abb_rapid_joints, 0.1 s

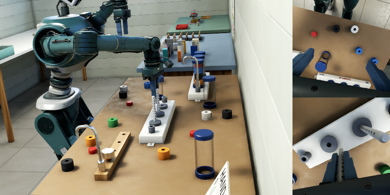R joints 102 46 -108 102 -85 79 69, 465 -212 108, 1 0 -100, -26 -97 -1, 11. L joints 134 39 -92 126 -47 91 -94, 267 110 317, 0 0 -100, 0 100 0, 110. Torso joints 416. Base. Camera 753 -1750 588, -20 93 -30, 98 18 -8
T_ROB_R: MoveAbsJ [101.6,46.4,-107.8,102.4,-84.6,78.7,69.2], vmax, fine, tool0;
T_ROB_R: g_MoveTo 11.0;
T_ROB_L: MoveAbsJ [134.0,38.8,-92.2,125.6,-47.5,90.9,-93.5], vmax, fine, tool0;
T_ROB_L: g_MoveTo 110.0;
Set_torso [415.7];
Set_base [0.0,0.0,0.0];

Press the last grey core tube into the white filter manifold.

T_ROB_R: MoveAbsJ [100.6,42.9,-107.1,100.8,-84.6,78.2,71.2], vmax, fine, tool0;
T_ROB_R: g_MoveTo 0.0;
